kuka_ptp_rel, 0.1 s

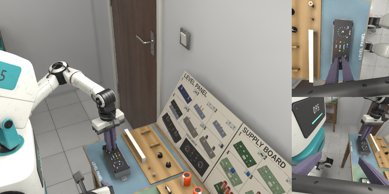R joints 32 48 6 139 -60 96 -17, 264 -127 179, -4 79 -61, 100 5 0, 128. L joints 104 42 -95 108 -79 91 -5, 426 165 63, 0 0 -100, -95 -31 0, 11. Torso joints 253. Camera 242 -866 1056, 26 77 -58, 94 -33 -2

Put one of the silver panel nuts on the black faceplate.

L: PTP_REL {A1 -0.78, A2 0.01, A3 0.98, A4 -0.01, A5 -0.40, A6 0.63, A7 -12.41}
L: GRIP(0.1)
